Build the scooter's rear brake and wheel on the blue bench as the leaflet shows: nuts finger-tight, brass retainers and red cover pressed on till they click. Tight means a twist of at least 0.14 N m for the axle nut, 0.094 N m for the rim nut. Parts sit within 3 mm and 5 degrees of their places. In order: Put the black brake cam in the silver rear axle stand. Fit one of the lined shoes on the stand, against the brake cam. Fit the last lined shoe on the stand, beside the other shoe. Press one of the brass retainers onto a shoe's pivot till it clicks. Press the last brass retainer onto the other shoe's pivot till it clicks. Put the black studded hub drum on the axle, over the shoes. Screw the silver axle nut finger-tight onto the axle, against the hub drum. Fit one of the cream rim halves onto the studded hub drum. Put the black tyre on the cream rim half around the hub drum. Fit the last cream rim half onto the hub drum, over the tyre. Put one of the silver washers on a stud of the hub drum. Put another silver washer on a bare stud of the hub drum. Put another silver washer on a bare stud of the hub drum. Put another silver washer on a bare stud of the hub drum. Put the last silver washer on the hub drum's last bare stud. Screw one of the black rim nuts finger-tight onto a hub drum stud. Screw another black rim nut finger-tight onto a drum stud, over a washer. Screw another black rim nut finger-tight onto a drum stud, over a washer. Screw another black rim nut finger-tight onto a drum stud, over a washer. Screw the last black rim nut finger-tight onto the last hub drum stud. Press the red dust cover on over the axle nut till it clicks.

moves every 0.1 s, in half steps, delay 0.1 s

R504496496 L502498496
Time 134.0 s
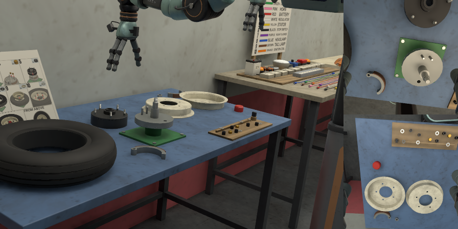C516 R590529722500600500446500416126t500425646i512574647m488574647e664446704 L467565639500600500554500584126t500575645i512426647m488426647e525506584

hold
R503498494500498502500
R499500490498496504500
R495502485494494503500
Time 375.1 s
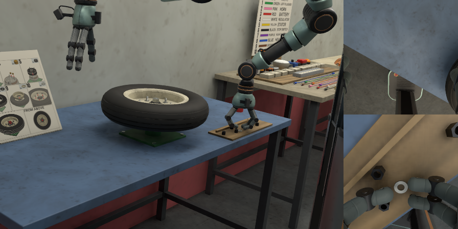C516 R580626675500600500598500520016t500483629i512516630m488516630e631510653 L446550556500600500515500599126t500575645i512426647m488426647e520491528

R502506498
hold
Rt500505500i500496500m500496500
Rt500506500i500495500m500495500
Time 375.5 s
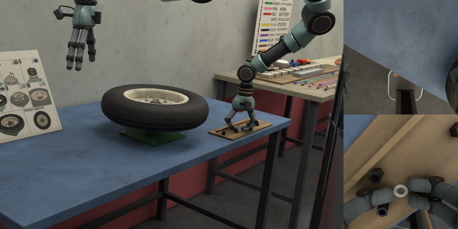C516 R580627675500600500598500520015t500483629i512516630m488515630e630511652 L446550556500600500515500599126t500575645i512426647m488426647e520491528

R500498498500502500500
Rt500504500i500495500m500495500
Rt500499500i500499500m500499500
Rt500501499i500498499m500498499
R502500498t500503497i500497498m500497498
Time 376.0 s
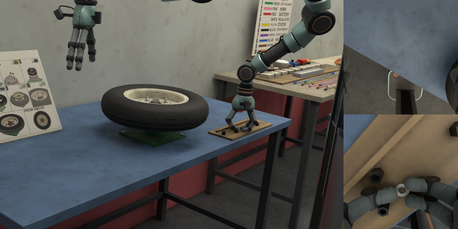C516 R580627675500600500598500519008t500487629i512512631m488511631e630511652 L446550556500600500515500599126t500575645i512426647m488426647e520491528

Rt500504497i500497498m500497498
Rt500505497i500496498m500496498
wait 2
R502492498
R500482496500498500500
R493470493500490500500
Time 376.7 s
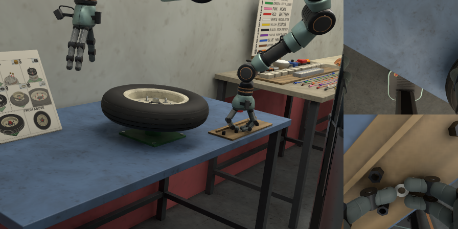C516 R580625675500600500598500519008t500487629i512512631m488511631e631510653 L446550556500600500515500599126t500575645i512426647m488426647e520491528

R483460488500478500500
R462446478500456500500
R443432468500436500500
R431424463500424500500
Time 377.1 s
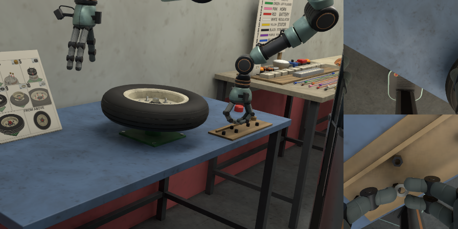C516 R572615671500600500589500546008t500487629i512512631m488511631e633507655 L446550556500600500515500599126t500575645i512426647m488426647e520491528

R430422459500420500500
R432424459500420500500
R433424462500422500500
R431424461500422500500
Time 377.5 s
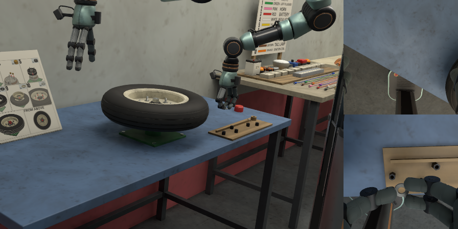C516 R558599663500600501549499587008t500487629i512512631m488511631e630508656 L446550556500600500515500599126t500575645i512426647m488426647e520491528

R430426459498422500500
R422440454498420500500
R416456452500420500500
R409476447500420500500
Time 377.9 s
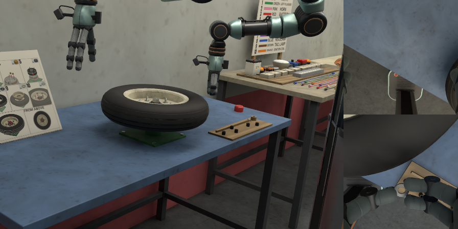C516 R542587655500600500494500600008t500487629i512512631m488511631e620516650 L446550556500600500515500599126t500575645i512426647m488426647e521491528

R409490447500420500500
R405498445500418500500
R407500447500420500500
R405504447500420500500
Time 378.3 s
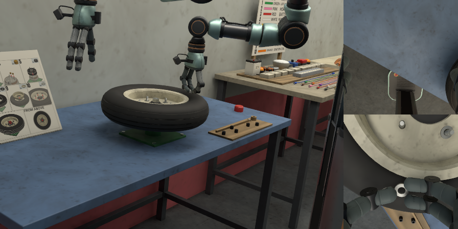C516 R522586644500600500442500581008t500487629i512512631m488511631e601525633 L446550556500600500515500599126t500575645i512426647m488426647e521491528

R405508447500420500500
R405508445500420502500
R412508449502424502500
R428506459502436502500
